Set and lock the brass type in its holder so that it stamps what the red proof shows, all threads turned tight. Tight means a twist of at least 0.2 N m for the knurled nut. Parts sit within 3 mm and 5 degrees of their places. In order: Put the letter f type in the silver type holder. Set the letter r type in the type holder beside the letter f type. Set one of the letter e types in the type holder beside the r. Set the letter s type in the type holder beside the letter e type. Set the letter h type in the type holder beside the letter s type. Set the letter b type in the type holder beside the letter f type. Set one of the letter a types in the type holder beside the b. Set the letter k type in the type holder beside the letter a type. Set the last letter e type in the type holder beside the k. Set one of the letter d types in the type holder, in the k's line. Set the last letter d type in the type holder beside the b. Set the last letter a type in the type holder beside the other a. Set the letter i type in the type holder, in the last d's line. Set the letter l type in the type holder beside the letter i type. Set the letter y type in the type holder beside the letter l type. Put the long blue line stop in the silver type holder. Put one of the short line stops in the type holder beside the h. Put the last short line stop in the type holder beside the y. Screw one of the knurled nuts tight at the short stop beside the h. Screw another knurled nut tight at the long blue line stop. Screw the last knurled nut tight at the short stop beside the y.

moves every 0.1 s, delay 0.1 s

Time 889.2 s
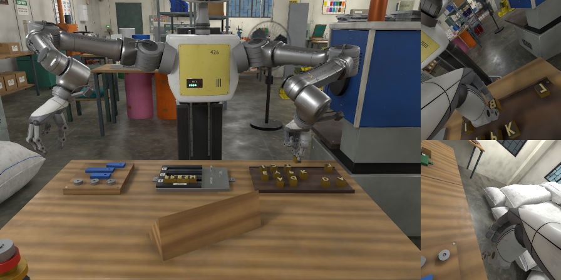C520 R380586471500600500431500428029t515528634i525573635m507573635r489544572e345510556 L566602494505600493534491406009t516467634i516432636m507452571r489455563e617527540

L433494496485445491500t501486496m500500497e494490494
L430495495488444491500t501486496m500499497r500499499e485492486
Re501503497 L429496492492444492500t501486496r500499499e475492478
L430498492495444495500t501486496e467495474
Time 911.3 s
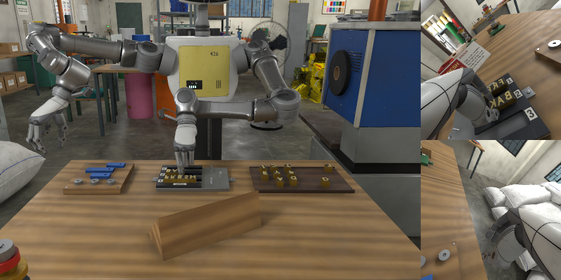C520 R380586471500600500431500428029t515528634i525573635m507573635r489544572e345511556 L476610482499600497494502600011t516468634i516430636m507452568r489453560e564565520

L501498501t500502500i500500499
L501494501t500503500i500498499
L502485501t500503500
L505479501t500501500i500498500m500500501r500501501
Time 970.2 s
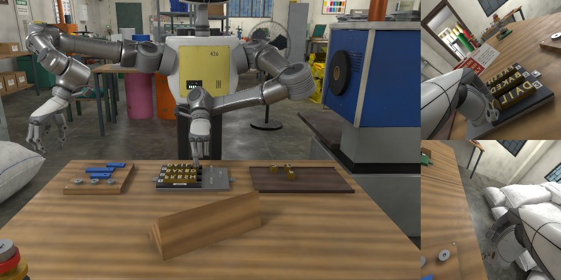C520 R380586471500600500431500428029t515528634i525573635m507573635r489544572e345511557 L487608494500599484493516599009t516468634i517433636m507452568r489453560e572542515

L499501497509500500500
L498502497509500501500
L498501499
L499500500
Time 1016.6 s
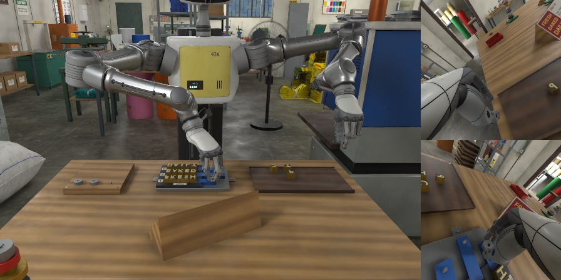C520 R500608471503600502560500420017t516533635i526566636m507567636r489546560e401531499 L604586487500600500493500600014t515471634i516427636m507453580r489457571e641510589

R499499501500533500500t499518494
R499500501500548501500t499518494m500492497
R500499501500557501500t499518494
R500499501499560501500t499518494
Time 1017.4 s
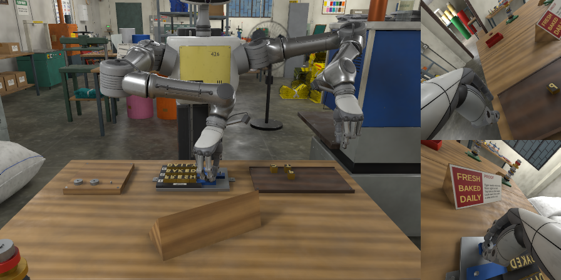C520 R500609471504600498429502429017t516532635i526565636m508566635r489546560e437532494 L604586487500600500493500600014t515471634i516427636m507453580r489457571e641510589

R499499500501560501500t499519494e552474504 Le499498496
R499499500501560500500t499519494e542484506
R499499500500561500500t499519494e531497506
R499499499500560500500t499519494
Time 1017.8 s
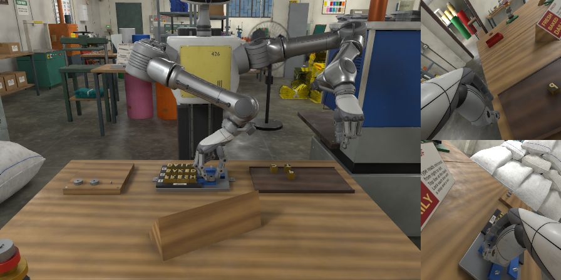C520 R500609471500600496400500510017t516532634i526565636m507566635r489546560e454525496 L604586487500600500493500600014t515471634i516427636m507453580r489457571e641509589

R499499499500560500500t499519494
R498499499500560499500t499518494m500493497
R498499499500560499500t499518494
R497499500500560499500t499518495
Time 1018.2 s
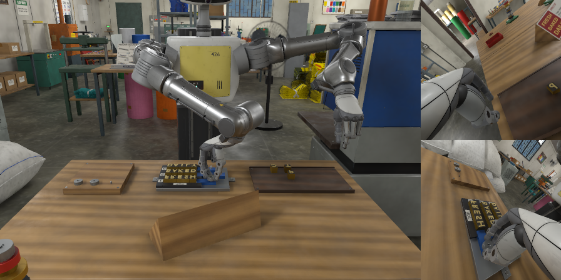C520 R500609471496600498453500588017t516533634i526566636m507567636r489546560e451535495 L604586487500600500493500600014t515471634i516427636m507453580r489457571e641509589

R497499500500560499500t499518495m500492497e460514497
R497499500500561499500t499518495
R497499500499561499500t499518494
R497500500499560499500t499518494
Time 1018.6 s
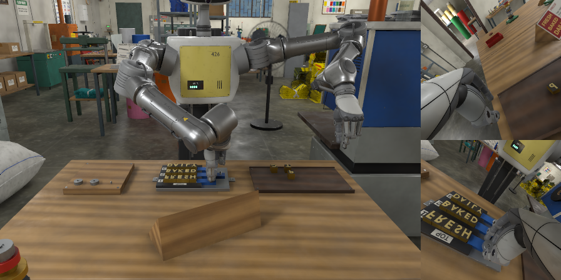C520 R500609471495600501528501596017t516533635i526566636m507567635r489546560e430539494 L604586487499600500493500600014t515471634i516427636m507453580r489457571e641509589

R497500500500560498500t499518494
R497499500500561498500t499518494
R497499501500560499500t499518495
R497500501499559499500t499518494
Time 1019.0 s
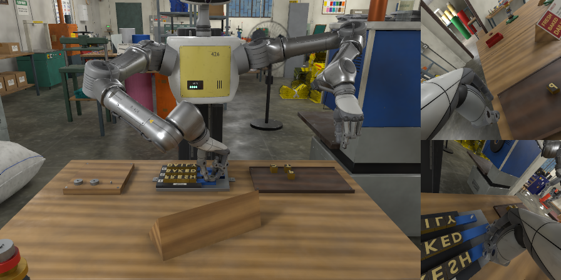C520 R500609471496600504592502539017t516533634i526566636m507567636r489546560e406536498 L604586487499600500493500600014t515471634i516427636m507453580r489457571e641509589

R498499501499547498500t499518494
R498498502499525497500t499518494i498489496
Rt499518494
R498499501t499518495
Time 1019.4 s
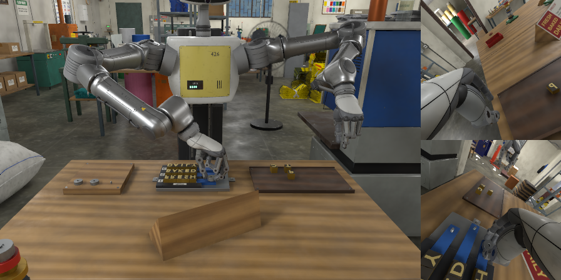C520 R500609471500600504599500486017t516533634i527566636m507567636r489546560e400528500 L604586487499600500493500600014t515471634i516427636m507453580r489457571e641509589

Rt499518495i497490497
Rt499510497i498494498m500496498
Rt500501500i500499500m500499500
R498499501499490500500t500499500i501500500m500501500
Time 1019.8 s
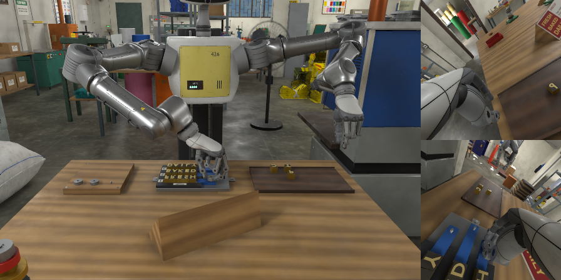C520 R500609471501600504599500486018t516533634i526567636m507568636r489546560e400528500 L604586487499600500493500600014t515471634i516427636m507453580r489457571e641509589

R498498501497469499500
R498498501497452498500t500499499i500500499
R498499500498444498500i499500499m500500499
R499499500499442499500t499495500i499503499m500503499
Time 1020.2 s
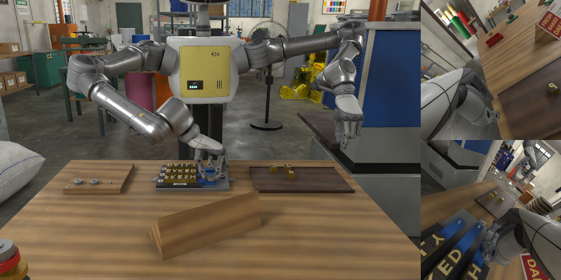C520 R500608471501600501594499535022t515532634i527569636m507570636r489546560e407540498 L604586487500600500493500600014t515471634i516427636m507453580r489457571e641509589

R499499501500442500500i499506499m500505499r500498505
R500499501500443501500i499506499m500505499
R500499501500442501500t500499500i499502500m499501500r500499507
R500499501499442501500r500499506
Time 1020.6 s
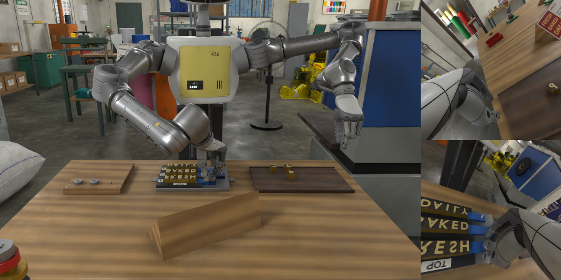C520 R500608471502600502536497593032t515527634i526575635m507575635r489544565e431541494 L604586487500600500493500600014t515471634i516427636m507453580r489457571e641509589

R500498500499442501500r500499505
R500498501498443502500i500499500m500499500
R500498501498442502500r500500502
R499498501498442502500r500500501e534474504
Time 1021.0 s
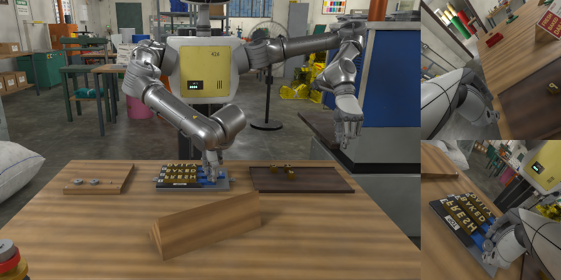C520 R500608471500600502444498583030t515528634i526574635m507574635r489543571e451536495 L604586487500600500493500600014t515471634i516427636m507453580r489457571e641509589

R499499500498442501500e526466504 Le500500498
R498499500499442501500
R498498501499442501500
R498498501499443501500
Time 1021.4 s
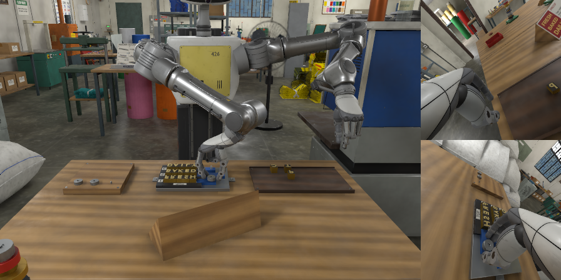C520 R500608471499600501403498523030t515528634i526574635m507574635r489543571e457521496 L604586487499600500493500600014t515471634i516427636m507453580r489457571e641509589

R499499502499443500500
R498499502500443500500
R499498502500443500500
R499498502500443500500
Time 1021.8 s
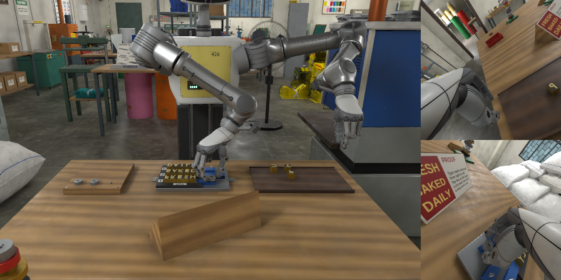C520 R500608471498600499418498443030t515528634i526574635m507574635r489543571e451509497 L604586487499600500493500600014t515471634i516427636m507453580r489457571e641509589

R498498502500443500500
R498499501500444499500
R498499501500443499500
R498499501500443499500
